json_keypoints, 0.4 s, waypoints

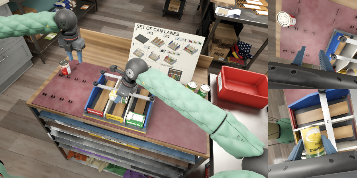R 614 -17 132, -8 33 -94, 97 23 0, 52. L 658 272 195, 0 0 -100, 26 -97 0, 40. Camera 190 -282 756, 60 27 -75, 48 -87 7
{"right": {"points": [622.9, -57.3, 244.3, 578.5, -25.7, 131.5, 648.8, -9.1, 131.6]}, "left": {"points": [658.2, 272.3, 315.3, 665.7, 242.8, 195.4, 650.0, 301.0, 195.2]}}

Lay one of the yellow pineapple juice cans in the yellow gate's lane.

{"right": {"points": [622.1, -58.3, 195.8, 582.7, -25.4, 82.9, 643.4, -11.1, 83.1]}, "left": {"points": [658.4, 272.0, 315.2, 665.7, 243.0, 195.1, 650.2, 301.2, 195.2]}}
